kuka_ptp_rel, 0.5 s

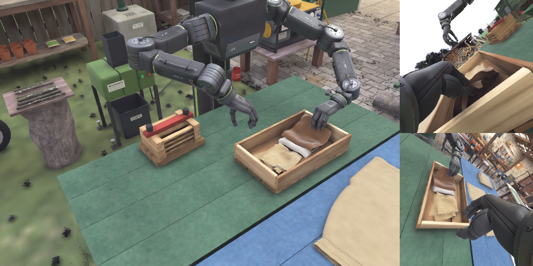R joints 111 77 -113 99 117 -57 -42, 492 -340 230, 0 0 -100, 57 82 0, 34, tips 12 16 105, 18 62 105, 4 63 105, -10 63 102, -23 65 92. L joints 67 28 -91 66 -29 50 84, 537 5 79, -3 -49 -87, 5 87 -50, 0, tips 13 -32 106, 19 -44 106, 5 -42 107, -11 -39 103, -24 -39 92. Torso joints 742. Base. Camera 1135 -944 858, -66 45 -60, 60 80 -6

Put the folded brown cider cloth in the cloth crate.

L: PTP_REL {A1 1.45, A2 1.03, A3 -2.89, A4 3.08, A5 -2.48, A6 -3.18, A7 3.00}
